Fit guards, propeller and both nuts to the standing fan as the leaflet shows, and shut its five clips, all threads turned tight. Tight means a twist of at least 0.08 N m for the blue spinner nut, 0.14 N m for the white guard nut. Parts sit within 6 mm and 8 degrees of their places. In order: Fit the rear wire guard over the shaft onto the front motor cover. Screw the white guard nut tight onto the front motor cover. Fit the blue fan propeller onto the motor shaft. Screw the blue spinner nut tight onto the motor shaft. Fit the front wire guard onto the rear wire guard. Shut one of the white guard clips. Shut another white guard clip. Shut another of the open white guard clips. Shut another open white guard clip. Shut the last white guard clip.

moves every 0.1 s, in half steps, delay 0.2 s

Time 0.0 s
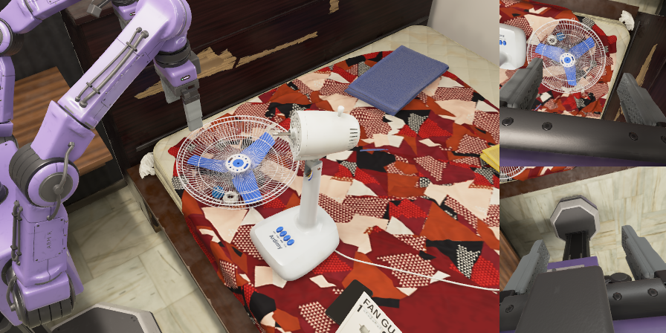C547 R461659433500600500553500415094e409646382 L414682531500600500447500585094e338654505

hold
B505500500
B518500501
B534500501
B547500502
B554500502
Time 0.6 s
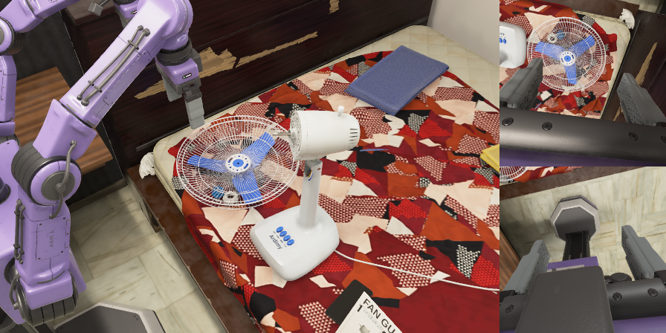C547 R463658434501600500553500416094e411646383 L416681532501600500446500584094e341654506

B554500502
B546500502
B532500501
B515500500
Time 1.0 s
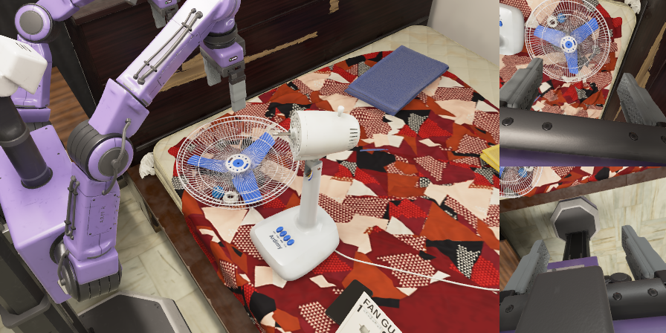C547 R484660448500600500554500416094e429646395 L436682546500600500446500584094e358654518

B503500493
B498500479
L496496496 B498500461
R504502496 L506500497 B498500446
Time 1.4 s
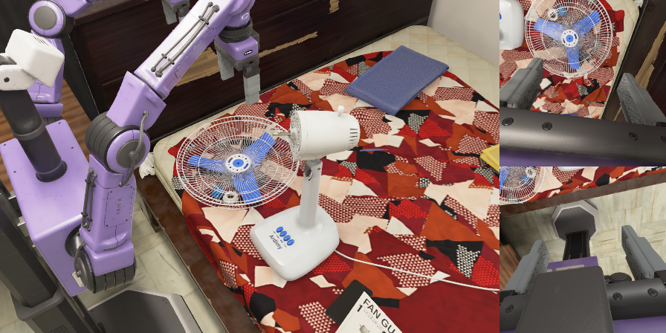C547 R488659450500600500553500415094e436646399 L441682548500600500447500585094e365654522

R508504497 L510502497 B498500436
B497500429
R496498496 L498498496 B497500427
B497500430
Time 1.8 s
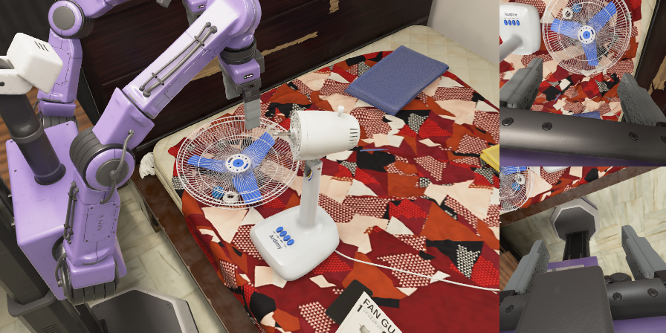C547 R491659430500600500539500408094e432645390 L460682535500600500461500592094e379654521

R498498498 B498500437
B498500448
R502500502 B499500462
R500500504 L498500504 B499500478
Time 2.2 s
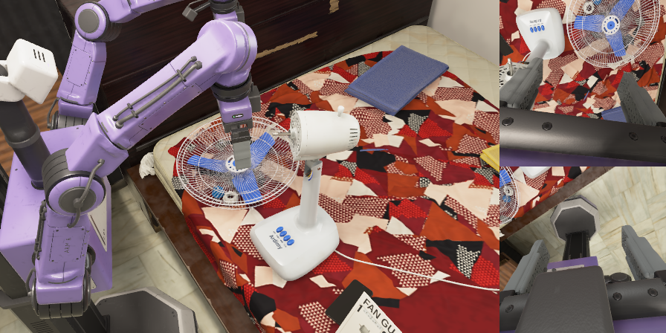C547 R489659405500600500520500402094e423645377 L480681513500600500480500598094e398654517

hold
R499500506 L497500506
hold
L500500502
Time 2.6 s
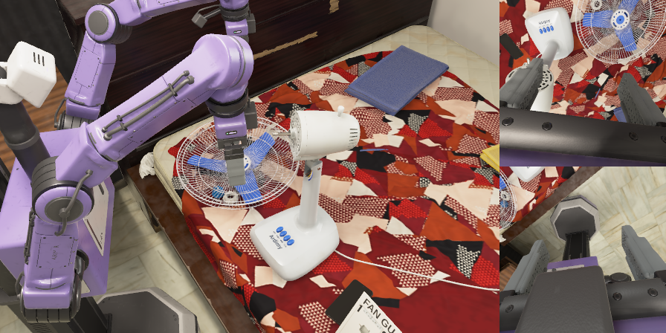C547 R488659398500600500515500401094e419645373 L484681507500600500485500599094e405654514

hold
hold
hold
hold
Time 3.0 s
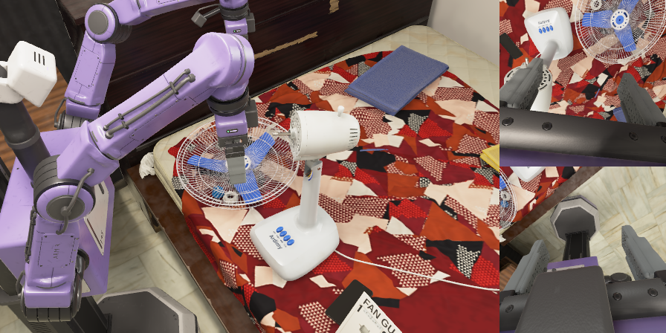C547 R488659399500600500515500401094e420646373 L484682508500600500485500599094e405654514

hold
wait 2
R500496500 L500496500
R500488500e500488500 L500488500e500488500
R500472500e500472500 L500472500e500472500
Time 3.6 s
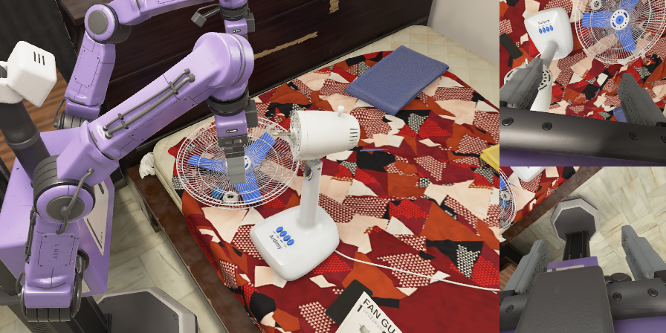C547 R488659399500600500515500401094e420646373 L484682508500600500485500599094e405654514

R500454500e500456500 L500454500e500454500
R498436500e506448503 L498436500e503444494
R498430500e508446503 L498432500e503440494
R500434500e506444503 L500434500e500440496
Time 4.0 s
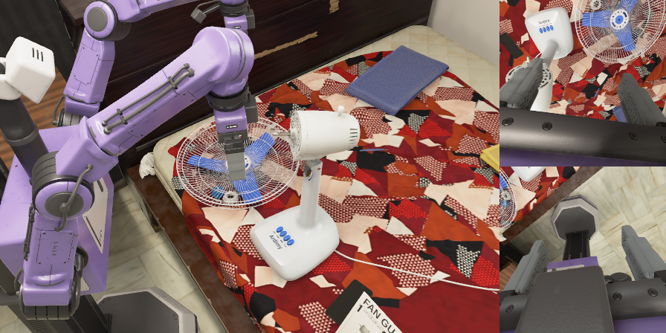C547 R488656399500600500515500401094e420643373 L484678508500600500485500599094e405651514

R502436500e504442502 L500438500e500440498
R502438500e504442502 L500438500e500440498
R500440500e502442500 L500440500e500440500
R500442498e500442500 L500440500e500442500
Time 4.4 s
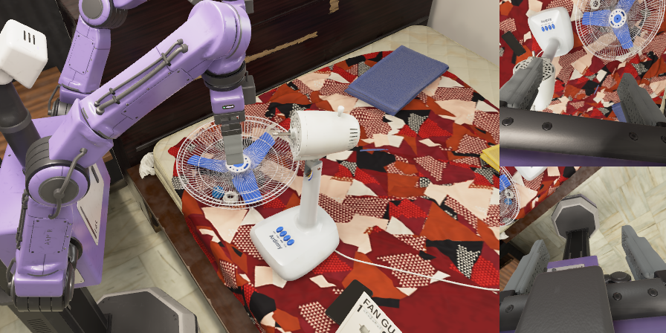C547 R488647399500600500515500401094e421634374 L484669508500600500485500599094e405642513

R500442498e500440498 L500442500e500442500
R500442498e498440500 L500442500e500442500
R500448500e494438497 L500448500e498442504
R500462500e491442495 L500462500e497450510
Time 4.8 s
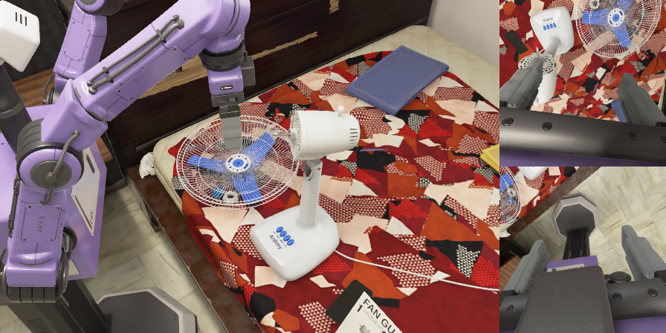C547 R488637399500600500515500401094e421625374 L484660508500600500485500599094e405632513

hold
hold
R500496500 L500496500
hold
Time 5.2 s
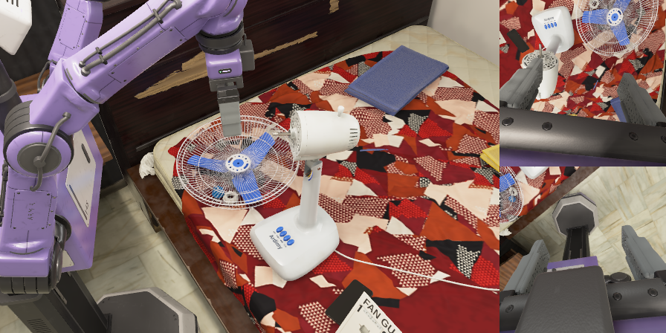C547 R488630399500600500515500401094e420616373 L484652508500600500485500599094e405625514

hold
hold
R498498500500454500462 L498498498500544500460
R498500500500408500500 L500498500500590500460
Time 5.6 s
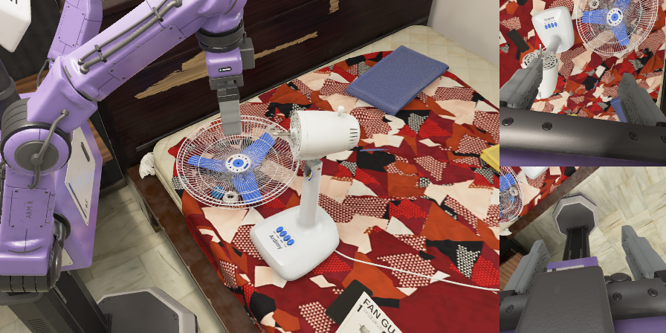C547 R488629399500600500515500401094e420616373 L484652508500600500485500599094e405624514

R500500500500370500500 L500500500500628500460
R500500500500352500500 L500500500500646500466
R500500500500346500500 L500500498500652500500
R500498500500344500500 L500500500500654500500
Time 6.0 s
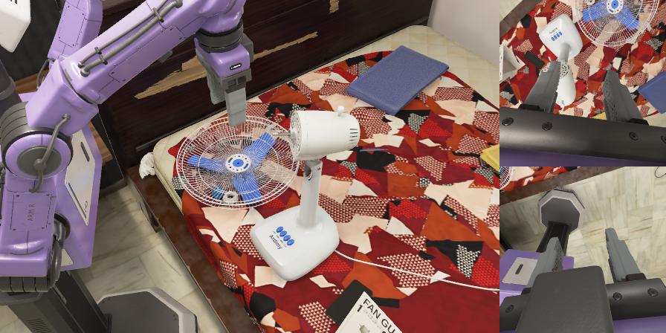C547 R488629399500600500556500417056e420616371 L484652508500600500528500596054e405624514

R500498500500344500500 L498500500500654500500
R500498500500344500500 L498504500500648500500
R500500500500344500500 L492532499500616500500
R500500500500344500500 L484568502500582500500
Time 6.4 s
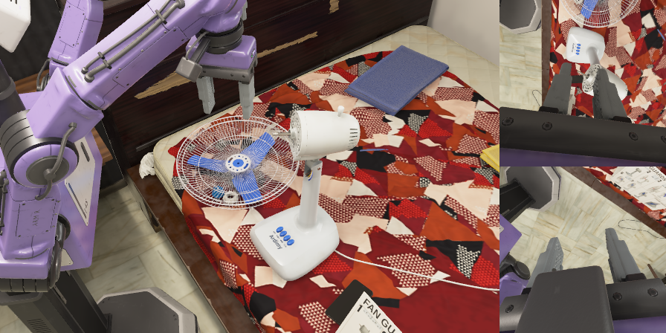C547 R488629399500600500599500485056e423616367 L484652508500600500589500546030e405625515

R498500500500344500500 L473604505500556498500
R498500500500344500500 L466626512498548498500
R498498502500344500500 L464638518498546498500
R500498500500344500500 L465642522500550498500
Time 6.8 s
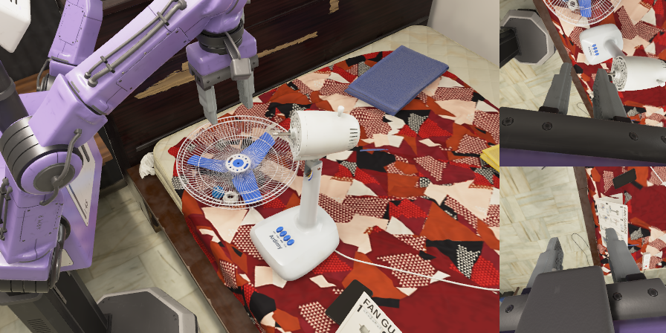C547 R488629399500600500578500562056e424617365 L482662508500600500600500501030e403627521

R500498500500344500500 L467642524502550496500
R502500498500344500500 L469638527507552493500
R500500498500342500500 L469634527509552491500
R500500500500342500500 L469630527513552489500e460556552
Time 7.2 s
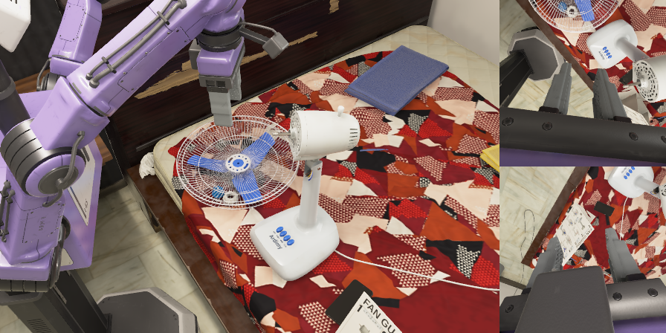C547 R488629399500600500508500600056e425617363 L477684512501600500597499475030e397636534

R498500500500342500500 L469628527515550490500
R500500500500344500500 L471626525515550490500
R500500498500344500500 L471624523517550490500
R500500498500344500500 L471622521517550490500
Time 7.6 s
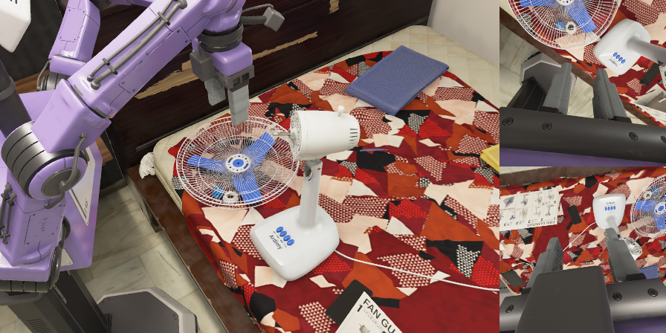C547 R488629399500600500431500573056e426617363 L472704516508600506586497450030e391645543

R500500500500344500500 L472620519519548488500
R500500500500344500500 L472618517519548488500e468574533
R500500500500344500500 L472618513522548486500e466582532
R500504502502350500500 L473616511524548487500e469580527
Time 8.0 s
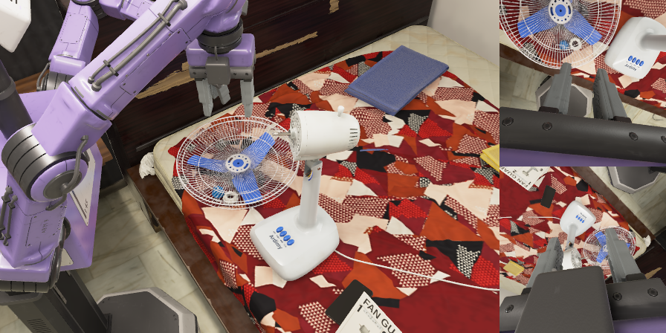C547 R488629399500600500400500499056e426617362 L468723520515598513570498429030e385654549

R507530511512390497500 L471616507526546487500e471572521
R513558526525438497500 L471614505528544487500
R519578542537480494500e530530397 L472614499530544487500
R524586557547504493500e532538391 L472614495532542487500
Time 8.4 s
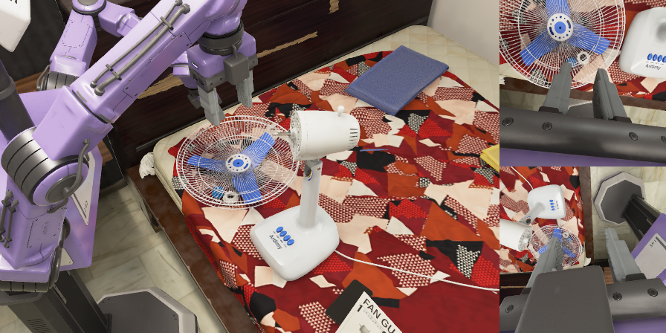C547 R488631400500600502425502433056e427618360 L463741522526595520550504414030e381666553

R522582569553514492500e532546397 L471612491533540490500
R522580577555516492500 L469610488535538490500
R521574579555516492500 L470610484537536490500
R522572577555516492500 L470608479539536490500
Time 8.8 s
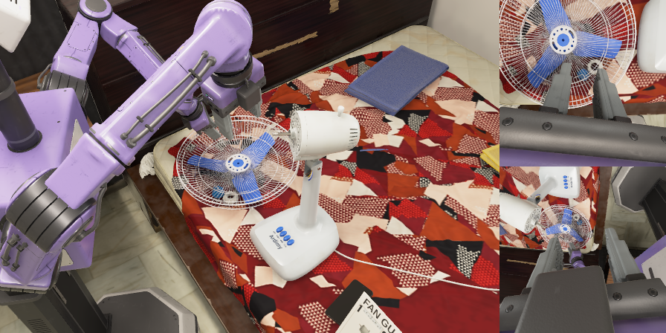C547 R492643406503598521428516433056e432623345 L460757522536589527533515407030e381671554

R524570573557516492500 L471606469541534493500
R522570569557516490500 L470604460543530493500
R523568565557514490500 L471600452545526495500
R521566561555512490500 L470598448545522497500
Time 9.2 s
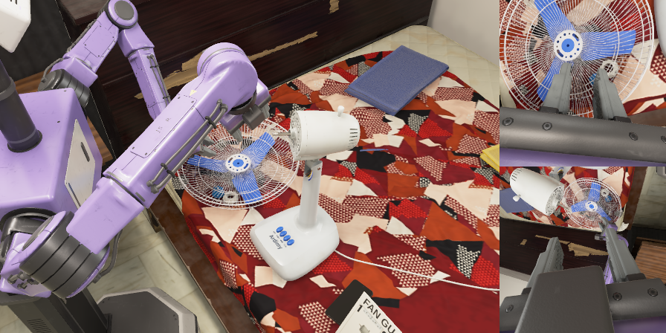C547 R495654418509588547424537446056e437631332 L455773520545581538517534408030e399671550

R520564557555512490500 L470592442546518499500
R520564553555510490500 L471586438548514503500
R519564544555508490500 L471580434550510506500
R516564534556506488500 L471572434551504510500
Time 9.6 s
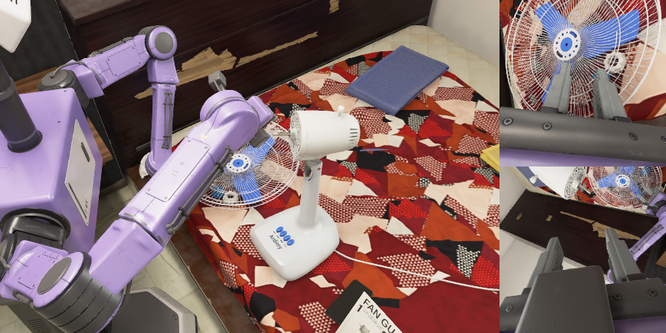C547 R499666429519568571424556467056e440642323 L450790513552567553506559419030e426683535

R514564522556502488500 L473566433551500512500
R509564507554498488500 L475560435551496516500
R504564478551492490500 L479554439548494520500
R498562447547484493500 L482550446545492525500
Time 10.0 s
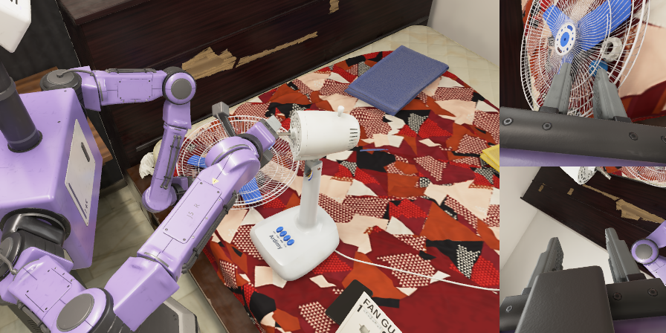C547 R501675435523543587427567486056e444654316 L446802503551553568501579438030e440701511

R490558408539476496500 L492546465537494530500
R483552379530470501500 L500542482528496533500
R477546363520466504500 L502530496517498526500
R473542362515464510500
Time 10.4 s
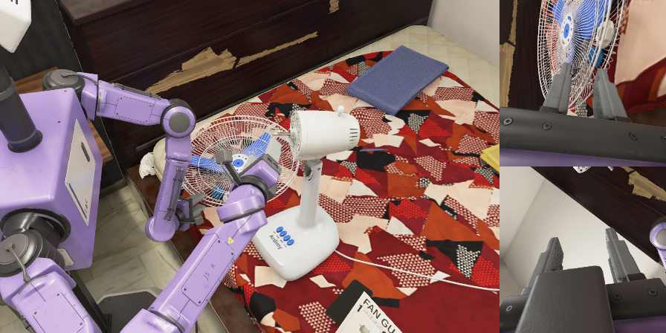C547 R501685427516521596430571496056e443676308 L444809496542541581491590458030e440714492

R477546385513468510500
R484548412511476509500
R492538447509484505500
hold
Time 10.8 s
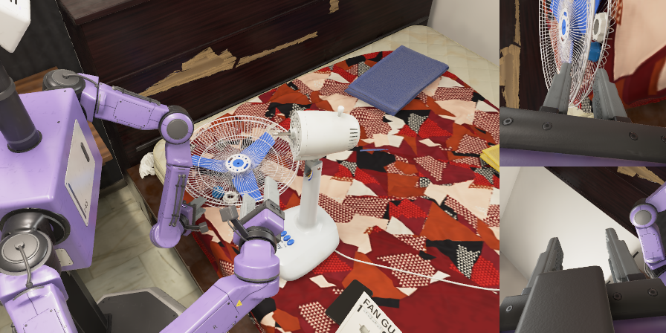C547 R498692407500513599428569491056e433686300 L444812496538540583483591463030e439718490

hold
hold
hold
hold
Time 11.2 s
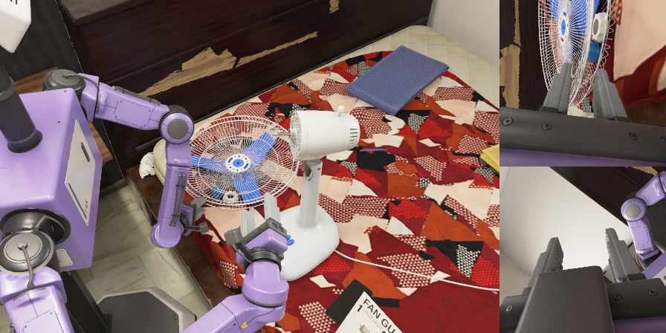C547 R497696402495510599428568489056e431687299 L445812496538541583483591463030e439718490

L508506515500500500492
L515514530
L520518540
L521520543
L518518538
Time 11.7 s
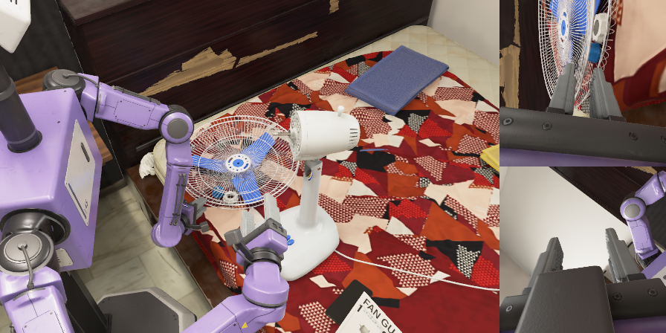C547 R497696402494510599428568489056e432687299 L445813496538541583483591463022e439718491

L516516536
L515516532
L513514530
hold
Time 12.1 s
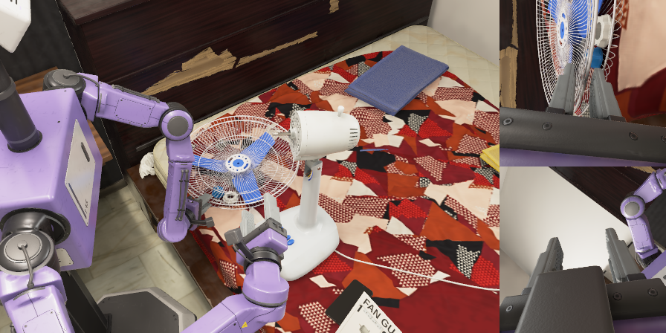C547 R497696402494510599428568489056e432687299 L448816503538541583483591463022e437719494

L505506511
L502502504
hold
L500500500500500498500
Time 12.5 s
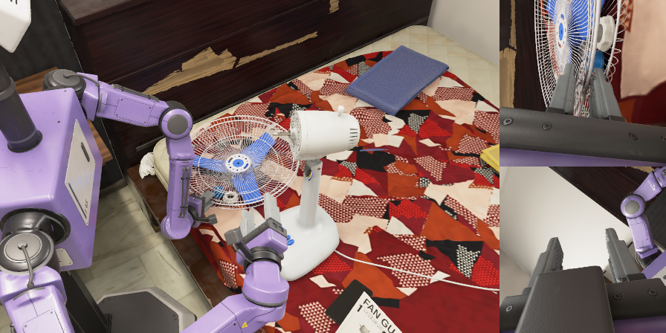C547 R497696402494510599428568489056e432687299 L450818507538541583483591463022e436720497

hold
L500500500
L500500500500500500478
hold
hold
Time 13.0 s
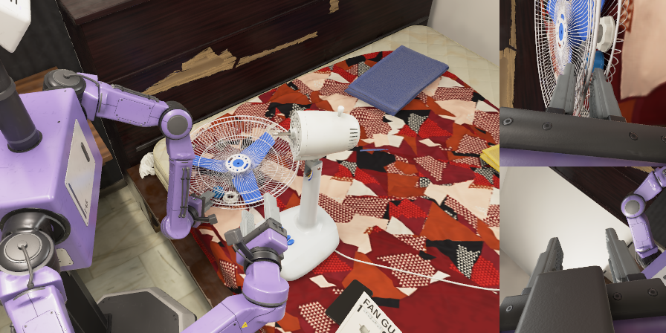C547 R497696402494510599428568489056e432687299 L450818507538540583484592463022e436720496

hold
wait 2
L500484500
L502466502
L502452500498500500500
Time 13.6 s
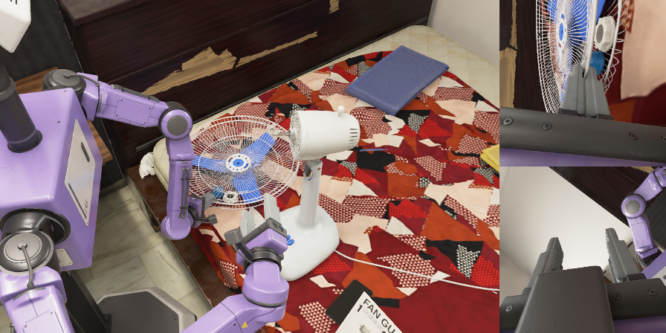C547 R497696402494510599428568489056e432687299 L450818507538540583484592464005e436720496

L504444500496498498500
L508432497493494491500
L517418492487488488500
L530400483479482486500
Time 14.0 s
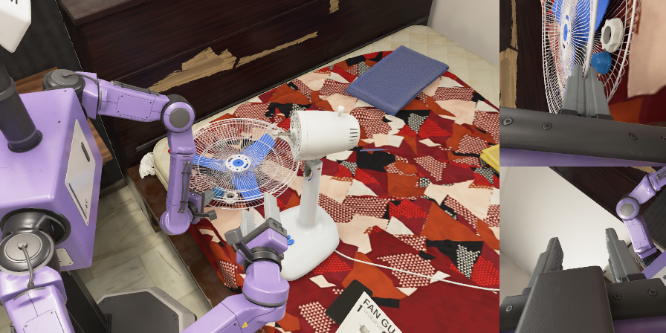C547 R497696402494510599428568489056e432687299 L450812507538542582483591461005e439714499

L541386474474476483500
L550378467470472483500
L557374462468468482500
L561374463468466482500
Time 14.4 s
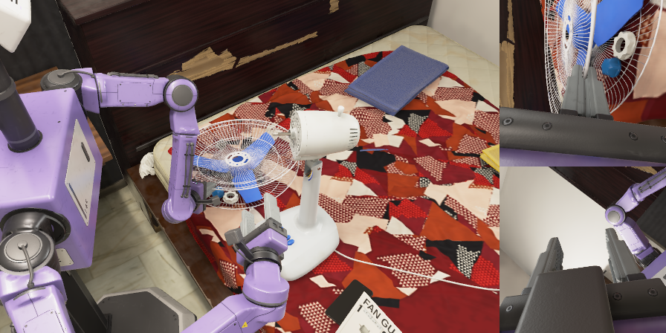C547 R497696402494510599428568489056e432687299 L454799505534550580492586449005e442701507

L563374463470464483500
L562376465472464483500
L562378467472464483500
L560380469472464481500
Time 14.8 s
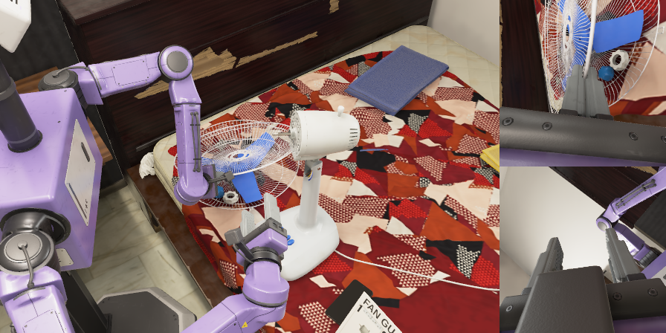C547 R497696402494510599428568489056e432687299 L463780499523563574509574434005e439686517

L559382472472462481500
L557384476474462481500
L555384478474462483500
L551386480474462483500e484468514
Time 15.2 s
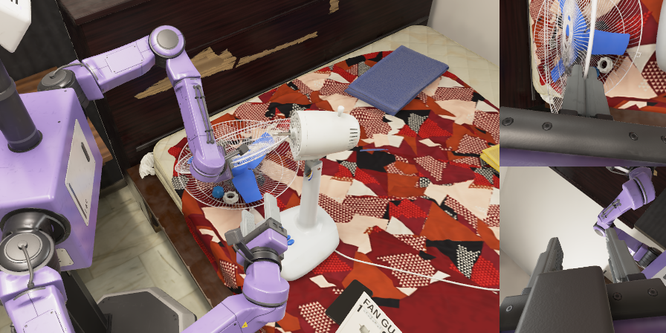C547 R497696402494510599428568489056e432687299 L472762494515574566530560426005e435677524

L548386481474460483500
L544388485476460481500
L542388489476460481500
L539388490476460481500
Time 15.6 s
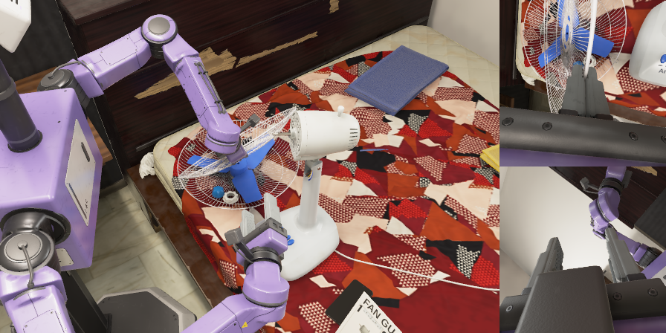C547 R497696402494510599428568489056e432687299 L480745491508583555550544426005e432672527

L535390492474460483500
L531390493474460483500
L527392495474460485500
L525392497474460485500
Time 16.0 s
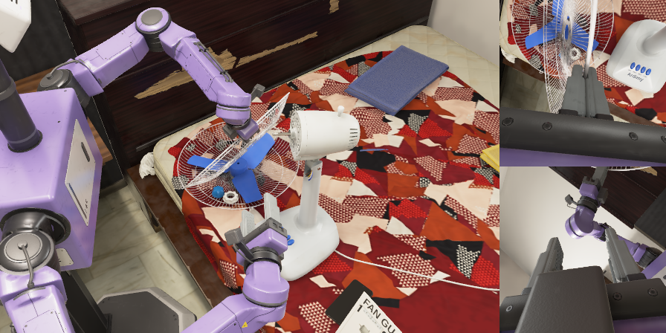C547 R497696402494510599428568489056e432687299 L486728489505590543569528434005e430668529

L520394498474460485500
L516394498474460485500
L514396500472460485500
L510398499472460485500
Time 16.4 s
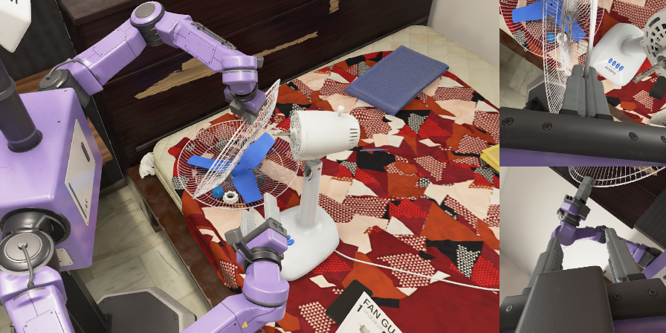C547 R497696402494510599428568489056e432687299 L490712488505596529584512447005e427664530

L508398499470460484500
L506398499469460486500
L502400496469460486500
L501400490471460487500
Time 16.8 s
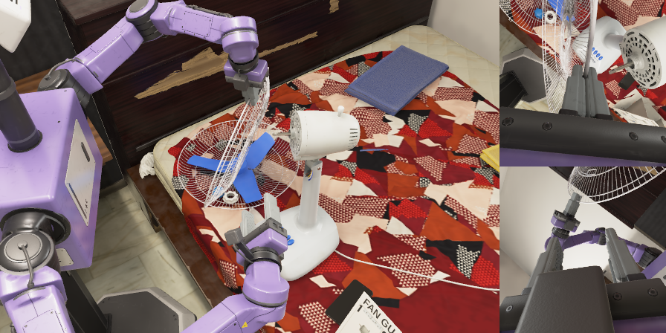C547 R497696402494510599428568489056e432687299 L493697488508599514594497466005e425662532

L500400484474460485500
L498402478477458485500e501486492
L503408476478458483500
L512428485481458486500
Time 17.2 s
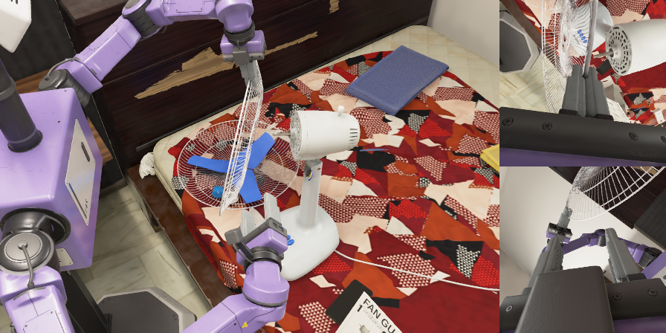C547 R497696402494510599428568489056e432687299 L493682487514599499598486489005e423660533

L523450497483460490500
L522474504489472495500
hold
hold
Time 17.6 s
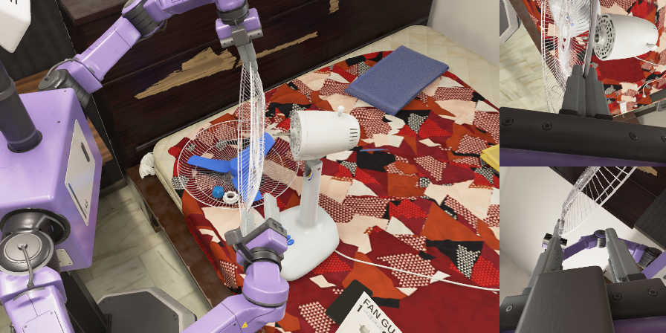C547 R497696402494510599428568489056e432687299 L495670484523597493597478514005e424658531

L500496500498498500500
hold
hold
R502510522496506500500 L514500502500498502500
